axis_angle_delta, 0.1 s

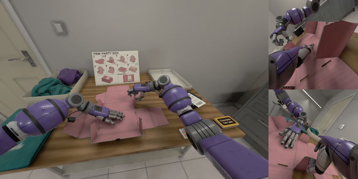R 637 -65 67, 13 42 -90, 27 86 44, 17, tips 19 26 104, 17 72 107, 6 44 74, -10 40 66. L 531 116 -19, 3 -6 -100, -2 100 -6, 30, tips 56 -104 74, 26 -142 96, 4 -155 100, -18 -145 98. Base. Camera 188 -12 463, 80 -11 -58, -13 -99 0

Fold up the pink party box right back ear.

right position: 0.9 3.4 -1.0; rotation: -0.96 0.29 0.00 3.0; gripper: 2.0; thumb: -0.2 -0.3 0.3; index: 0.0 0.0 0.0; middle: 0.0 0.0 -0.1; ring: 0.0 0.0 -0.1
left position: -0.2 0.6 -1.8; rotation: 0.97 0.25 -0.01 6.0; gripper: 1.5; thumb: 0.0 0.0 0.0; index: 0.1 0.0 0.0; middle: -0.1 3.1 2.4; ring: 0.0 0.0 -0.1
base: 0.0 0.0 0.0
